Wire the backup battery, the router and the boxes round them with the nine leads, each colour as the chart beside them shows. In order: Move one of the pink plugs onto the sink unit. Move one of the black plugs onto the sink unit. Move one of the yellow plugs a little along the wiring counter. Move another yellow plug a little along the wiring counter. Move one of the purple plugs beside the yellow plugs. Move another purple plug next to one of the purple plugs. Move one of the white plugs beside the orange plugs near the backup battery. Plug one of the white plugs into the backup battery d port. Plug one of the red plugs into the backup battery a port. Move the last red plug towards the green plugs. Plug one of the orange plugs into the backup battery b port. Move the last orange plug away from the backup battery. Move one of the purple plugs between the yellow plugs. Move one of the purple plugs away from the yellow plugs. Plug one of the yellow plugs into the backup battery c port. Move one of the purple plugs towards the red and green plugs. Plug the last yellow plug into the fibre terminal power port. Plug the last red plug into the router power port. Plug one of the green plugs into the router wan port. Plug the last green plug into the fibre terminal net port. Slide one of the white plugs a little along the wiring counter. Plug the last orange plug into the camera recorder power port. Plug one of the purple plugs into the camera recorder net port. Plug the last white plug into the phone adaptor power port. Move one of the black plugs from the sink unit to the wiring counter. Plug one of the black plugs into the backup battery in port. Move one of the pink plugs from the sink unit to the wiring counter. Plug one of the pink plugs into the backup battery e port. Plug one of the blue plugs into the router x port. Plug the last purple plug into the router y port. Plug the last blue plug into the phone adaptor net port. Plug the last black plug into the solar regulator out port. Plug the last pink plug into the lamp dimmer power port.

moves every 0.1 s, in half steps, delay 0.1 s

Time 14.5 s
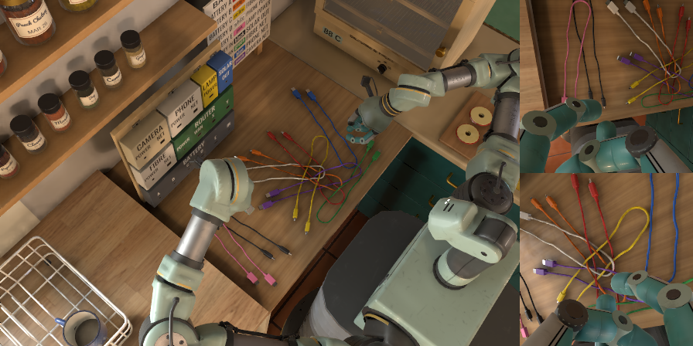C564 R565797424455589508587546485021t500528602i512507647m488507647e659744440 L487754356504594534513466593021t500472601i512493647m488493647e466723273

R497560469 L407512405524458498500t500500502
R500528484 L432508429518468500500
L462504458
R503500497t500500501 Lt500500499
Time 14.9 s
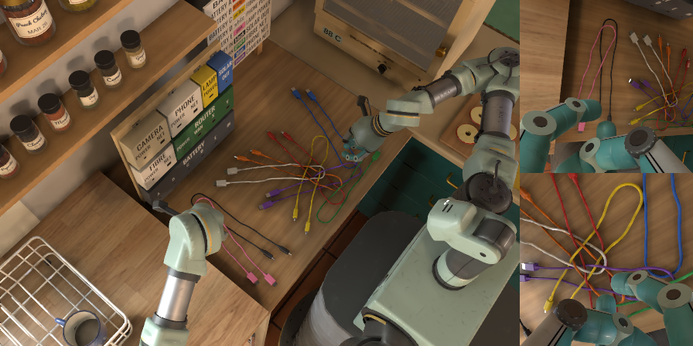C564 R564805420459590510588543479021t500528600i512507647m488507647e653746442 L474756344498589545495455589021t500472603i512493647m488493647e466730254

Rt500500502 L500498497t500500498
hold
hold
hold
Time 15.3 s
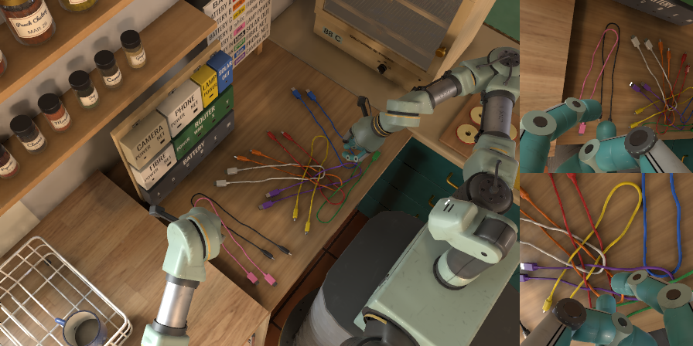C564 R565805420459590510588543479021t500528602i512507647m488507647e653746442 L474756344497590544494455589021t500472601i512493647m488493647e466731253

R502500496500502500500t500500499 L491498486503494500500t500500501
R502504496t500500498 L482500479506490500500
L480500480t500500502
R500502497 L488500486t500500501
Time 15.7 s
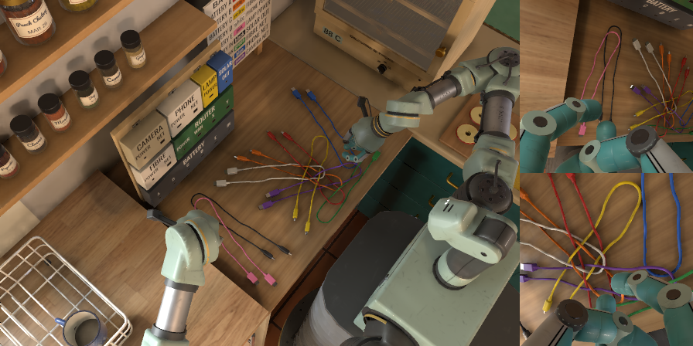C564 R565806420459591510588542479021t500528601i512507647m488507647e653747442 L472756342495589546491454588021t500472602i512493647m488493647e466732250

hold
Rt500500501 Lt500500499
Rt500500502 Lt500500498
hold
hold
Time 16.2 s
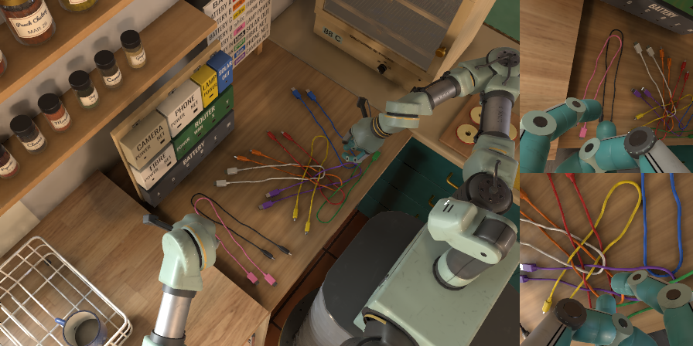C564 R564806420459591510588542479021t500528602i512507647m488507647e653747442 L471756341495588546491453588021t500472601i512493647m488493647e466732250

hold
R503498500t500500499 Lt500500501
Rt500500498 L503496500
Lt500500502
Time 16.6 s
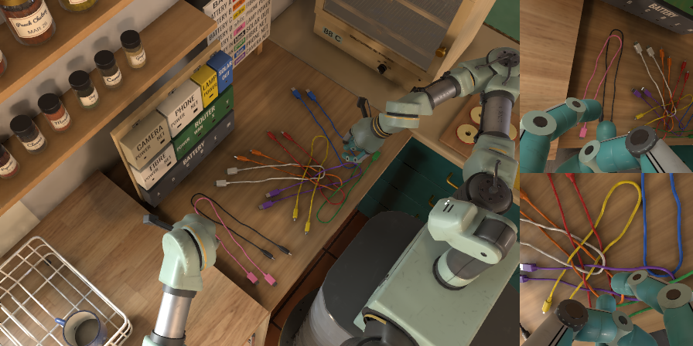C564 R565806420459591510588542479021t500528601i512507647m488507647e653747442 L471756341495588546491453588021t500472601i512493647m488493647e466732250

hold
L502498499
Rt500500501 Lt500500499
Rt500500502 Lt500501498
L494500490503496500500
L482502479506490500500t500500499
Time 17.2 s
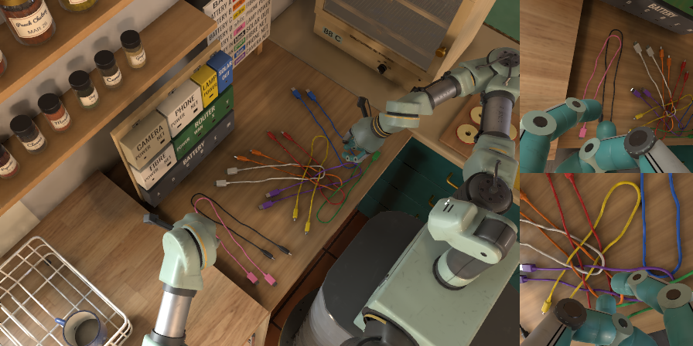C564 R565806420459591510588542479021t500528602i512507647m488507647e653747442 L471756341495588546491453588020t500472601i512493647m488493647e466732250

L461504457513482503500
Rt500500499 L439508436518472503500t500500501
Rt500500498 L423512418522464505500t500500501
L413512409524460506500t500500502
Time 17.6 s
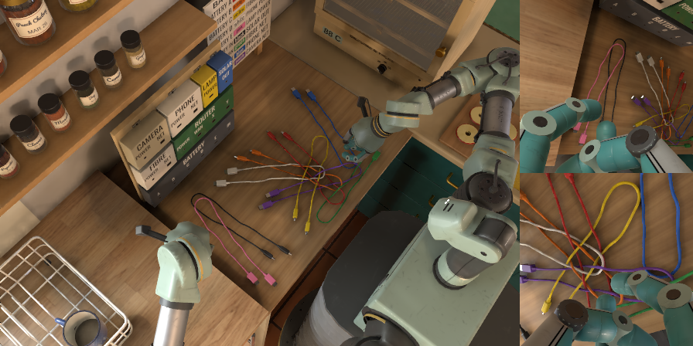C564 R565806420459591510588542479021t500528602i512507647m488507647e653747442 L464757335489585551482447583020t500472601i512493647m488493647e470737238

L420512413522462508500
L432510429519468507500
Rt500500501 L454506452512478505500t500500498
Rt500500502 L475502474
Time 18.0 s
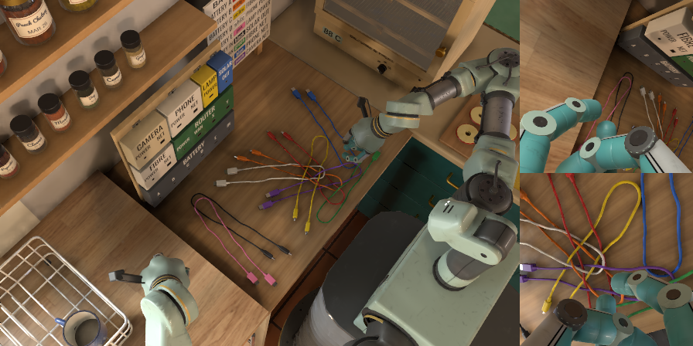C564 R565806420459591510588543479021t500528600i512507647m488507647e653747442 L451759322475578558469437571020t500472603i512493647m488493647e477742224

L491498489503494500500
hold
hold
Rt500500499 Lt500500501
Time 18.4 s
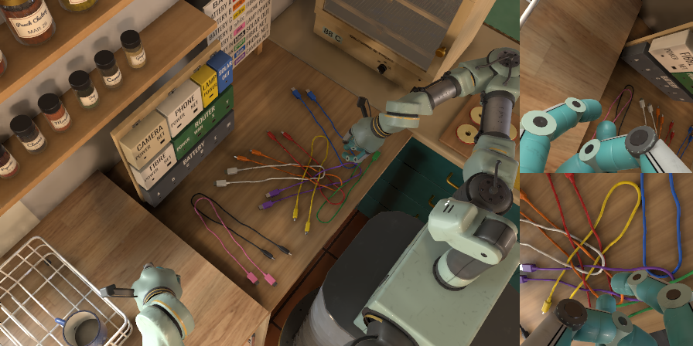C564 R565806420459591510588542479021t500528602i512507647m488507647e653747442 L449760320472576558466436569020t500472600i512493647m488493647e477742222

Rt500500498 L504498499
L508498501501506502500t500500502
L515500506501512502500
L527500511500524500500
Rt500500501 L537504516500534500500t500500499
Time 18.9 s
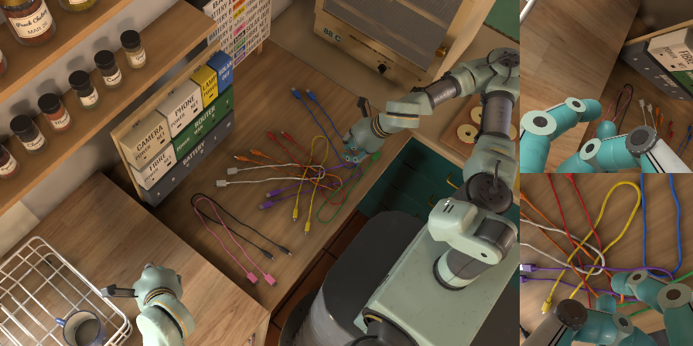C564 R565806420459591510588542479021t500528600i512507647m488507647e653747442 L450760321474576559469435569020t500472603i512493647m488493647e478742222

Rt500500502 L545506522500544500500t500500498
L549510524500550500500t500500498
L550514526500552500500
L549516524500552500500
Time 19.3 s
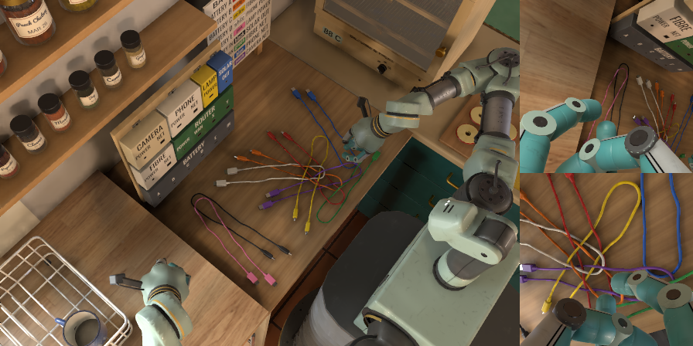C564 R565806420459591510588542479021t500528602i512507647m488507647e653747442 L457761324488576563486435575020t500472601i512493647m488493647e477743223

Rt500500499 L549520524500552500500t500500501
Rt500500498 L549522524500552500500
L549524524500552500500t500500502
L548526523502552499500
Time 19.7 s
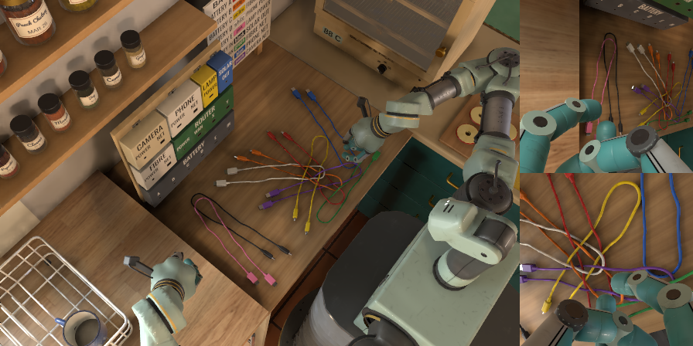C564 R565806420459591510588542479021t500528601i512507647m488507647e653747442 L465765328507577564508436576021t500472601i512493647m488493647e474745227

L546526524502552499500
Rt500500501 L545528522502550499500t500500499
Rt500500502 L545530522500550500500t500500498
L544532521500552500500
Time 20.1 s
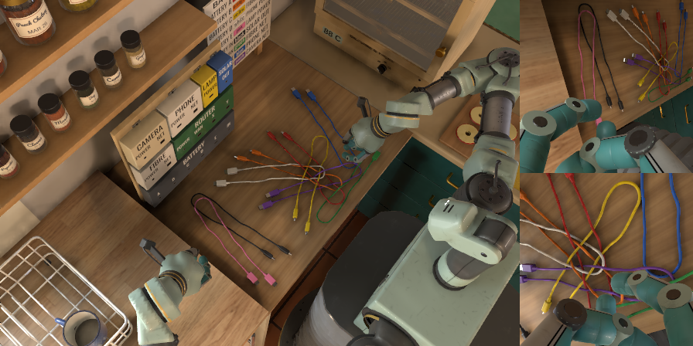C564 R565806420459591510588542479021t500528601i512507647m488507647e653747442 L472770332525576560529435571020t500472602i512493647m488493647e472747232

L542534522500552500500
L542536522500552500500
Rt500500499 L541538521500552500500t500500501
Rt500500498 L541538521500552500500
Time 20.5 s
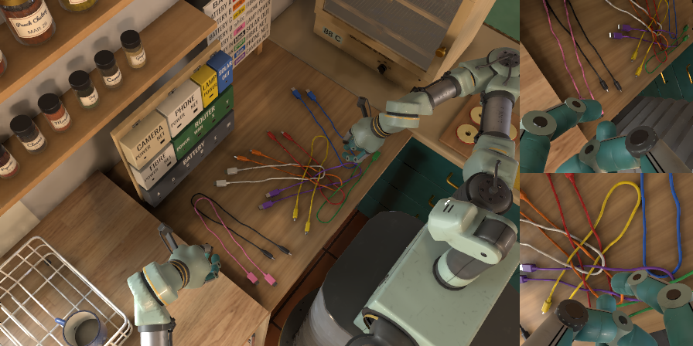C564 R565806420459591510588542479021t500528602i512507647m488507647e653747442 L479775336541576550548436560021t500472600i512493647m488493647e468749241

L538538520500550500500t500500502
L538540520500550500500
L537540519500550500500
Rt500500501 L537542519500552500500t500500499
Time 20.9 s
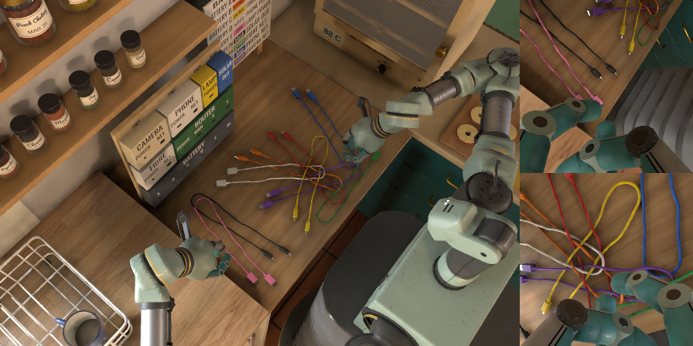C564 R565806420459591510588542479021t500528600i512507647m488507647e653747442 L486782339553576537563436544020t500472603i512493647m488493647e465751250

Rt500500502 L535544517500552500500t500500498
L534546516500552500500
L534546516502552499500
L531546516502550499500
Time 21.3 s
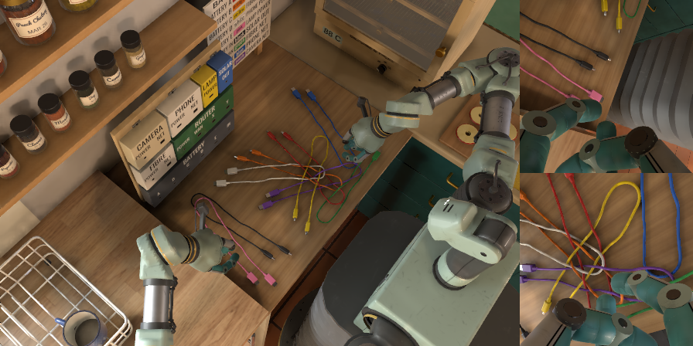C564 R565806420459591510588542479021t500528602i512507647m488507647e653747442 L491790341561576520572435524021t500472601i512493647m488493647e463754262

Rt500500499 L530548514500550500500t500500501
Rt500500498 L529548512501550502500
L527550511501552502500t500500502
L525550511501552502500t500500501
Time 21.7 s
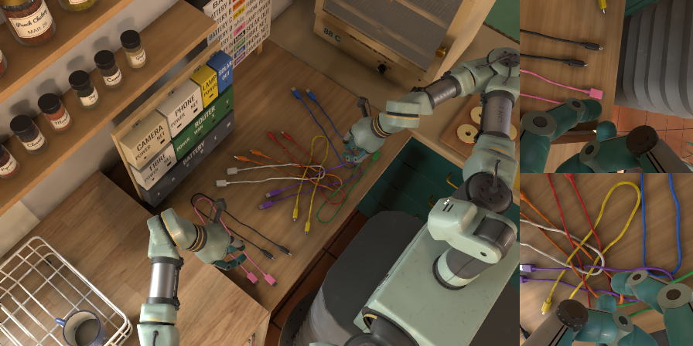C564 R565806420459591510588542479021t500528601i512507647m488507647e653747442 L496798344565576502576435503021t500472601i512493647m488493647e463755273

L525552511500552500500
Rt500500501 L523552509500550500500t500500499
Rt500500502 L522554508500552500500t500500498
L519554505500552500500
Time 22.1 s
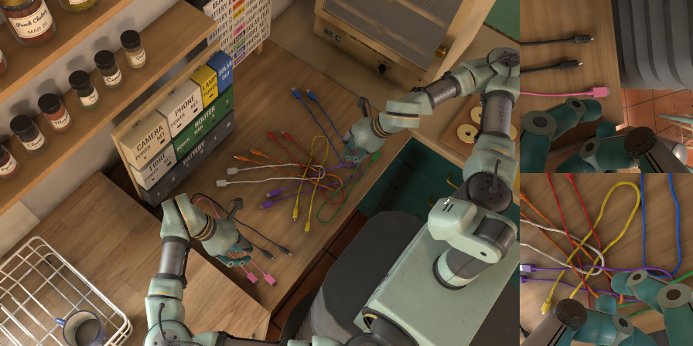C564 R565806420459591510588542479021t500528601i512507647m488507647e653747442 L500806345563576484574435481021t500472602i512493647m488493647e464756285

L517556504500552500500
L514556501500550500500
Rt500500499 L511554501501548502500t500500501
Rt500500498 L510550499501546502500
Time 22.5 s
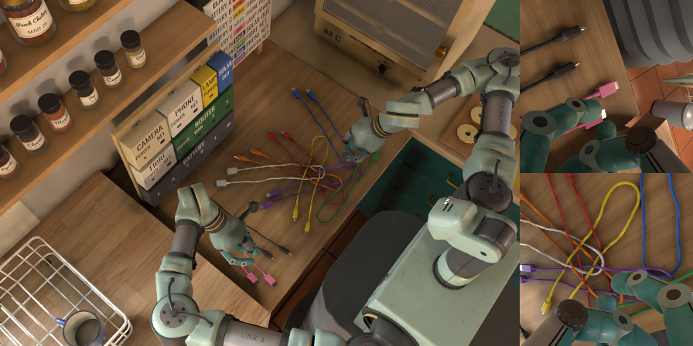C564 R565806420459591510588542479021t500528602i512507647m488507647e653747442 L502816346556576467565435461021t500472600i512493647m488493647e466757297

L507540499501538502500t500500502
L506530498500528500500
L503516497500516500500
Rt500500501 Lt500500499
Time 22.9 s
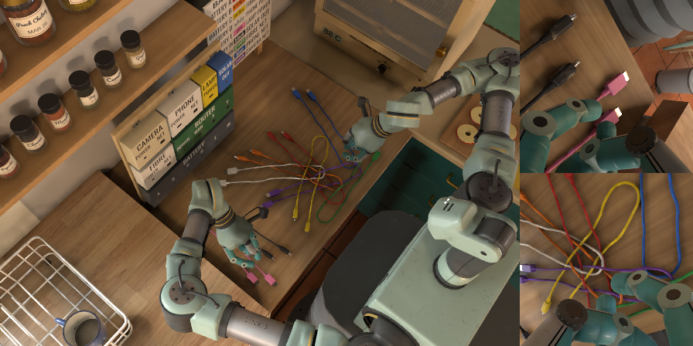C564 R565806420459591510588543479021t500528600i512507647m488507647e653747442 L503822346548576456556435448021t500472603i512493647m488493647e469758304

Rt500500502 Lt500500498
hold
L500498497
hold
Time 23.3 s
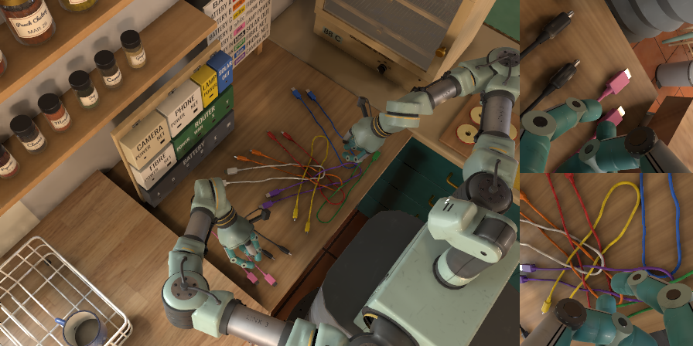C564 R565806420459591510588543479021t500528602i512507647m488507647e653747442 L503823345547576455555435447021t500472601i512493647m488493647e469758304

Rt500500499 Lt500500501i507496500m493496500
Rt500500498
Lt500500502
hold
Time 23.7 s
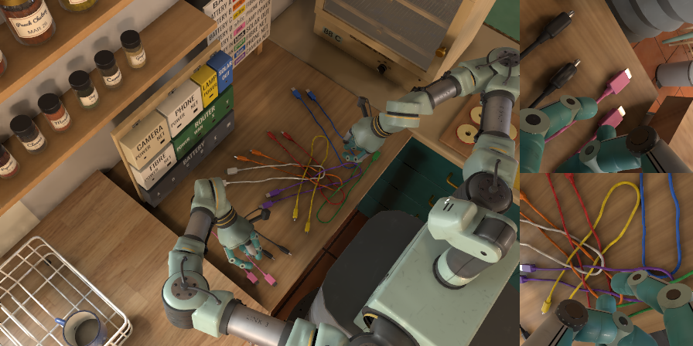C564 R565806420459591510588543479021t500528601i512507647m488507647e653747442 L503823346547576455555435447029t500472602i517490647m483490647e469758304

hold
Rt500500501
Rt500500502
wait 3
Rt500500499
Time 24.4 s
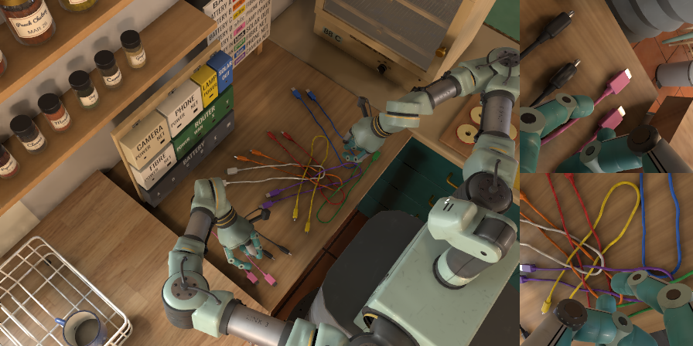C564 R565806420459591510588543479021t500528601i512507647m488507647e653747442 L503823346547576455555435447031t500472603i518489647m482489647e469758304

Rt500500498
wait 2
L507500489505500506500
Rt500500501 L514502483510500512500
Rt500500502 L525506471521502522500
L533508462527502529500
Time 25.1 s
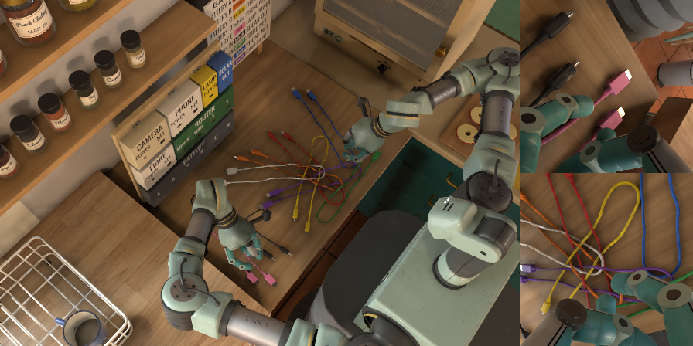C564 R565806420459591510588542479021t500528601i512507647m488507647e653747442 L504824344544579458557439445031t500472603i518489647m482489647e468758301

L541510458533502533500
L542512457534500534500
Rt500500499 L542512457534500534500
Rt500500498 L539514459531500531500
